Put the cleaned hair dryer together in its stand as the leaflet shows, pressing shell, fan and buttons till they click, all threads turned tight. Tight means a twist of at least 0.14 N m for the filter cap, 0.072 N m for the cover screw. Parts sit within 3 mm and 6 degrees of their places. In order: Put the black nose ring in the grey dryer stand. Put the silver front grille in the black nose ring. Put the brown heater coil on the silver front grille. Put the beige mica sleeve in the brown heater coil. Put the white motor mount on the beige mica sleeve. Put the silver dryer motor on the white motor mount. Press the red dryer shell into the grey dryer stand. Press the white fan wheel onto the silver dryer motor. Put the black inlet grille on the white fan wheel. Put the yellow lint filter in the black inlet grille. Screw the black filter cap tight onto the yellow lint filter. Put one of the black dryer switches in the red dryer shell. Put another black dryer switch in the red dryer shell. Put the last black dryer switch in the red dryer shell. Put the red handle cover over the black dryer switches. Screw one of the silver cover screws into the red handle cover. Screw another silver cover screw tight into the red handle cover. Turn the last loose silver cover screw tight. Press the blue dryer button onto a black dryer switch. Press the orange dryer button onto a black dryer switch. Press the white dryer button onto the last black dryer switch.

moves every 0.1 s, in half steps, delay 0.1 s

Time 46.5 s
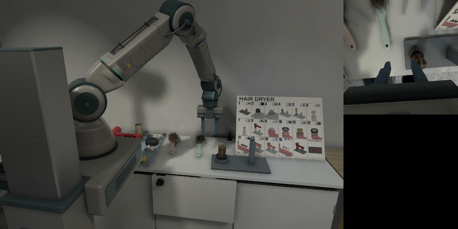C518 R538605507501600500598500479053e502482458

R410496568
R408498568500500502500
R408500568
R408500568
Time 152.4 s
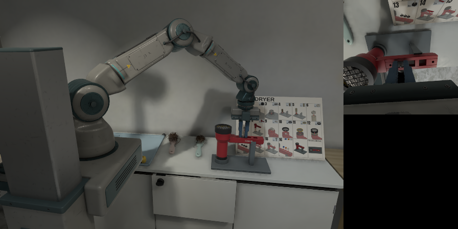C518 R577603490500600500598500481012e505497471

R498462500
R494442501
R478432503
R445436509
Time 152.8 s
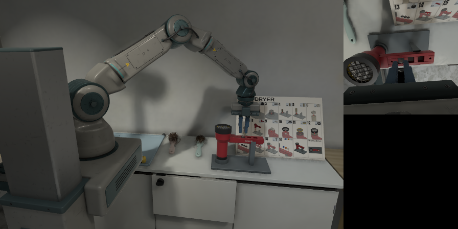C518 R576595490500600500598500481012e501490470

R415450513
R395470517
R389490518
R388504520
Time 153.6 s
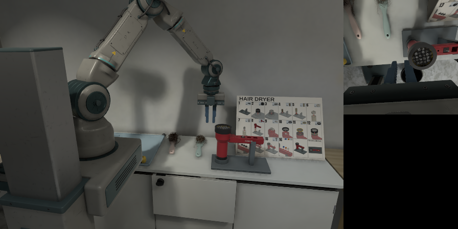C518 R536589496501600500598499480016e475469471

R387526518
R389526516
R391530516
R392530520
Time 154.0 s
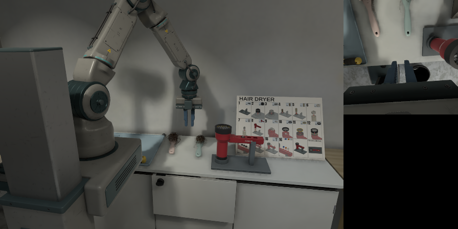C518 R514594500501600500598499480016e465465473

R390532520
R391534518
R391536516500502502500
R393538518
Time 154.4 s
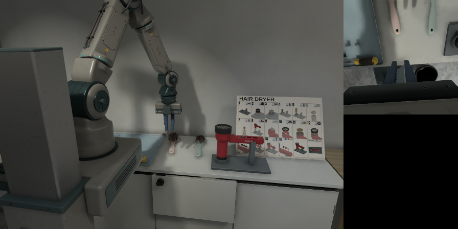C518 R492601504501600500598499480016e456465477

R393538518
R393538518
R393538518
R395540517
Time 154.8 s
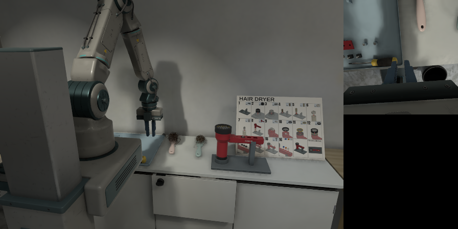C518 R470608507500600500598500479016e448468484

R395544515
R395546515
R401544517
R411542515
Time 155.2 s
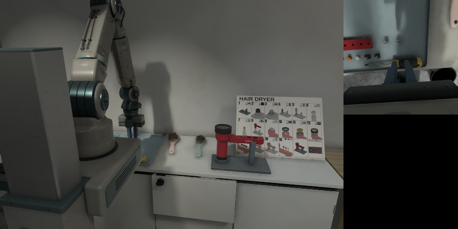C518 R449617511500600500598500479016e437474492

R427538513
R447530509
R467520506
R484510502
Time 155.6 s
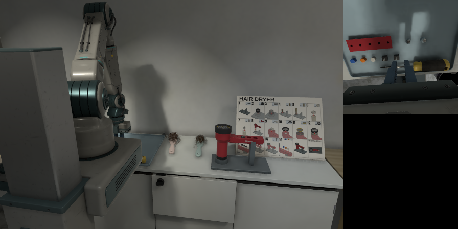C518 R435625513501600500598500479016e430479497

hold
hold
hold
R500518502498500500500
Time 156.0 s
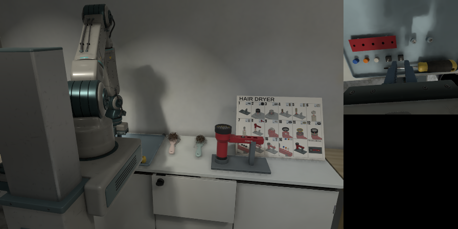C518 R434625513500600500598500479016e430480497

R500536502
R500542502
R500530500500500502500
R500516500
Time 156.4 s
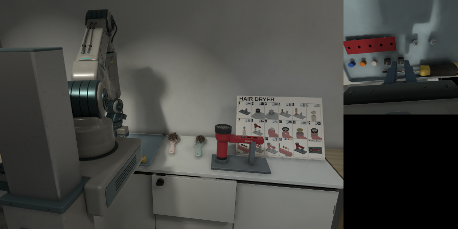C518 R434632514500600499598500479016e433486502

R500508500
hold
hold
hold
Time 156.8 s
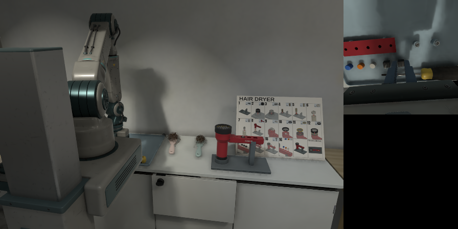C518 R434633514499600500598500479016e434487503

R500498500500500500484
hold
hold
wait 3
R500486500
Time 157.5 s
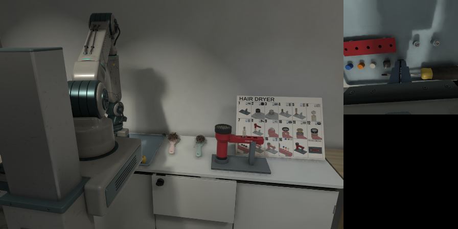C518 R434633514499600500598500479002e434487503

R504470498
R518450496
R537440493
R563434490
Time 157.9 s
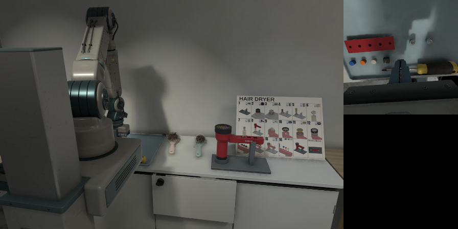C518 R438624513500600500598500480002e433479497

R583434485e524448451
R597438484e532454452
R601444483e536460453
R605450483e543468456
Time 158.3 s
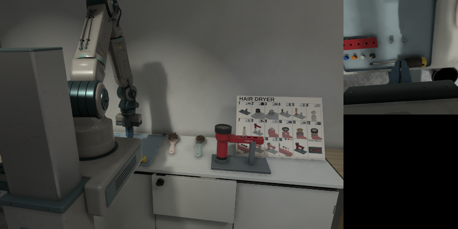C518 R456612510499600500598501479002e441469487

R607452482500500498500e541472460
R607454482
R607458482
R609460482
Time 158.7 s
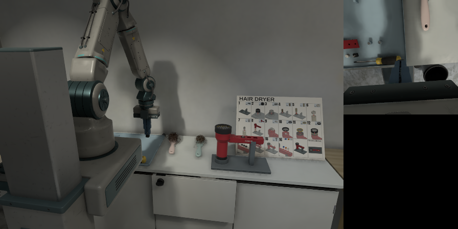C518 R477602506500600500598500479002e449464479

R611462482
R611462482
R611466482
R611468482
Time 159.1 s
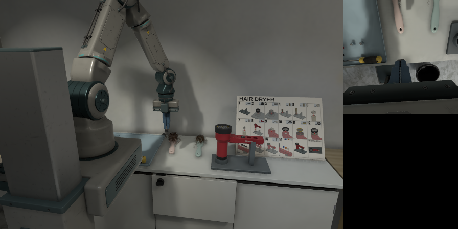C518 R500595503500600500598500479002e458463474

R613470482
R613472482
R615474481502498498500
R615476481e548522498
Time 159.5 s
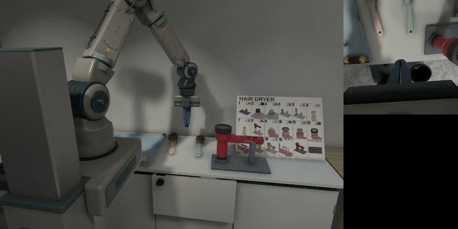C518 R522589499500600500598500480002e469465471

R615478481
R613482482500500500500
R614486479
R616490479
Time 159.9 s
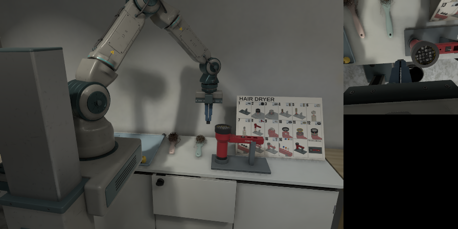C518 R545585495500600500598500480002e480472471

R617496481
R617504481
R615514481
R605530483
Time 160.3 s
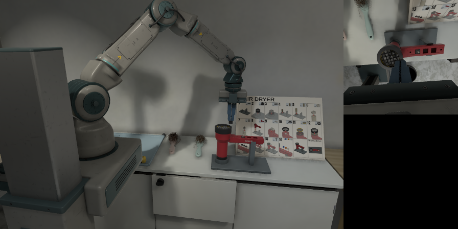C518 R569585491499600500598501480002e495483470

R589542487
R561550490
R535550493
R516544498
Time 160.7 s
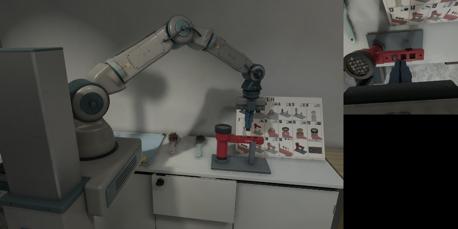C518 R583595488499600500598501481002e506497469

R506534501
R500520502
hold
hold
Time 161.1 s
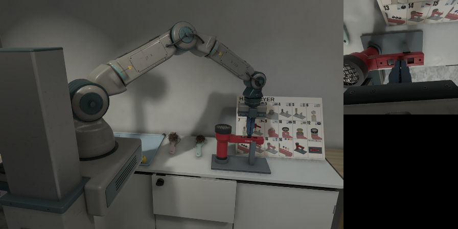C518 R583600488500600500598500480002e507500469

hold
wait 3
R500504500
R500508500
R500512500
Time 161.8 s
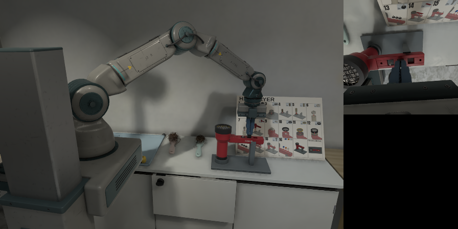C518 R583600489500600500598500481002e508500470

R500512500
R500512500
R500512500
R500508500
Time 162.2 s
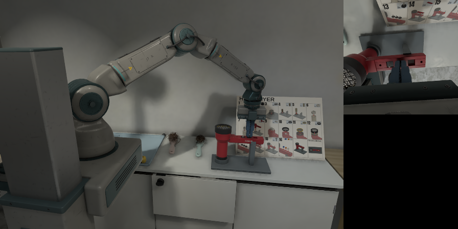C518 R583603489500600500598500481002e508501470

R500504500
R500500500
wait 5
R500500500500500500510
hold
hold
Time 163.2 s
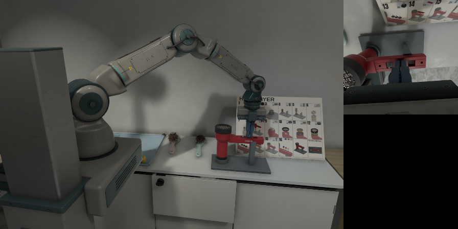C518 R583603489500600500598500481012e508501470

hold
R498496500
R498482500
R496464501
R490442501
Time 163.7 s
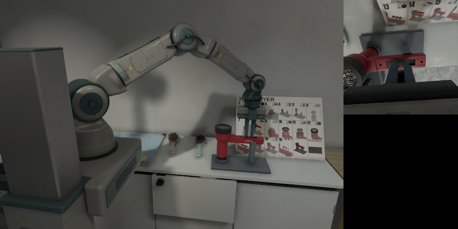C518 R583600489500600500598500480012e507499469

R474432505
R443434511
R413446515
R393464518
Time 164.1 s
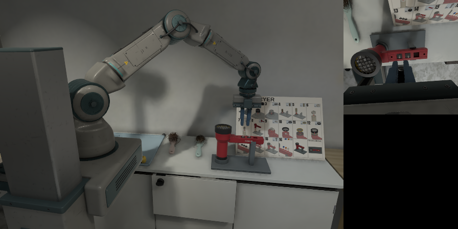C518 R573587491500600500598500480012e498486469

R387482518
R385498519
R385506519498502500504
R385512519
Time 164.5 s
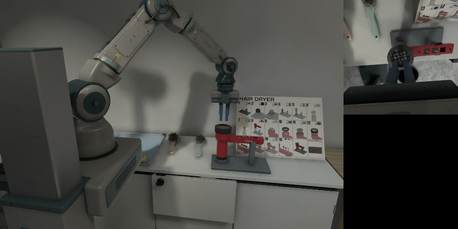C518 R550586494501600500598499480016e483473470

R386518521e439468510
R387522518500500502500e443472511
R389524518
R389526518
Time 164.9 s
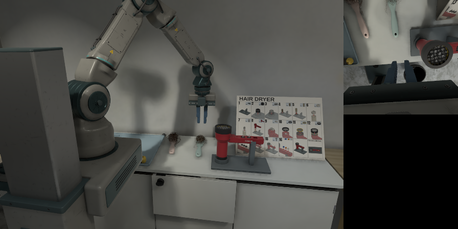C518 R527590498500600500598500479016e471467472

R389530518
R389532518
R389532518
R389532518500502500500
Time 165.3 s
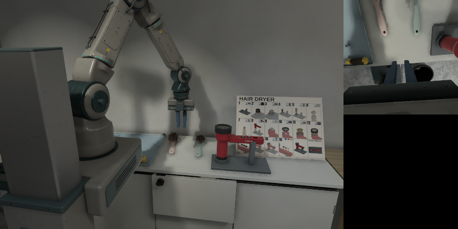C518 R505596502500600500598500479016e462465474

R389534518
R390536520
R391538518500500502500
R393538518
